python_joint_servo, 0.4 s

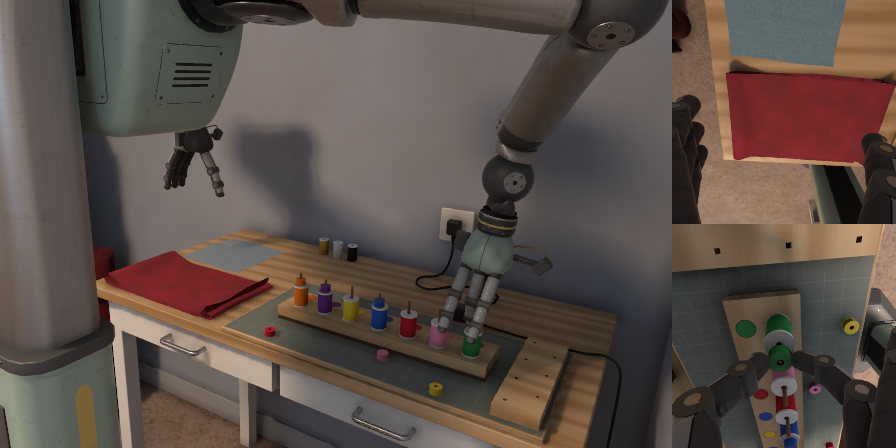R joints 86 71 -120 105 -57 -3 -60, 399 -402 112, -5 10 -99, -100 -2 5, 16, tips 0 -21 145, 23 90 139, 0 13 146, -23 90 139. L joints 102 55 -120 108 -68 0 -128, 480 318 213, 0 0 -100, 0 -100 0, 126, tips 0 76 145, 23 -74 147, 0 -74 147, -23 -74 147. Torso joints 825. Base. Camera -423 -632 501, 82 50 -28, 53 -85 3
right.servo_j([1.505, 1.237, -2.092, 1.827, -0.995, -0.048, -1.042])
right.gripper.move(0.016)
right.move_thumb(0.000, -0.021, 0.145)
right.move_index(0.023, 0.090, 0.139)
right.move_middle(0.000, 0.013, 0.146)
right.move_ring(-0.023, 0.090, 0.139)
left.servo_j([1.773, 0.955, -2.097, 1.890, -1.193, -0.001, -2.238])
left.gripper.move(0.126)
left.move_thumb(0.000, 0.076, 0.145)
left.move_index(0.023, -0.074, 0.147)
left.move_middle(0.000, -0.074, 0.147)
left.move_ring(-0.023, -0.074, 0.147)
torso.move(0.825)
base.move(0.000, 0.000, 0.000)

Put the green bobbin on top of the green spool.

right.servo_j([1.480, 1.223, -2.095, 1.808, -0.968, -0.053, -1.047])
right.gripper.move(0.001)
right.move_thumb(0.000, -0.017, 0.144)
right.move_index(0.023, 0.094, 0.136)
right.move_middle(0.000, 0.008, 0.144)
